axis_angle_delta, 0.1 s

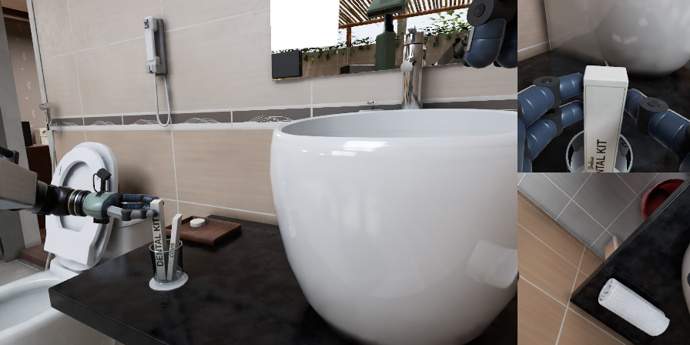R 591 46 420, 0 0 -100, 0 100 0, 126, tips 0 -75 146, 12 74 147, -12 74 147. L 343 698 176, 96 -24 -14, -24 -97 1, 25, tips 0 22 145, 12 -21 146, -12 -21 146. Camera 407 -33 382, 24 95 -18, 97 -25 -3

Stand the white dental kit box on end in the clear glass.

right rotation: 0.99 -0.11 0.04 0.1
left position: 0.0 0.1 0.1; gripper: 1.1; thumb: 0.0 -0.6 -0.2; index: 0.0 0.5 -0.1; middle: 0.0 0.4 -0.1
